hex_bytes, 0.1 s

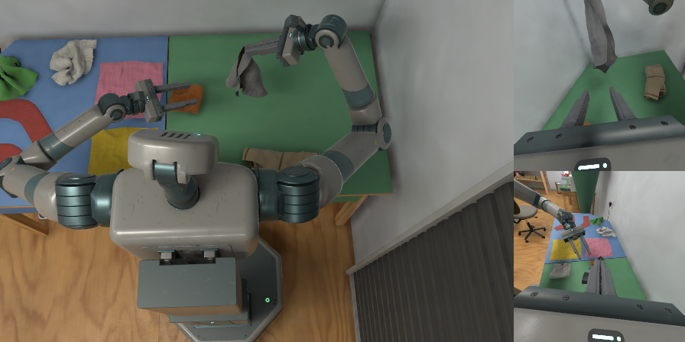R -11 1104 770, -80 57 19, 24 0 97, 2. L -214 1312 744, 84 36 40, 36 16 -92, 50. Base. Camera 2357, 1 94 34, 100 -1 0

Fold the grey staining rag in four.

80281B80E7B080183AFFF83580D83C8948178049B8800800800
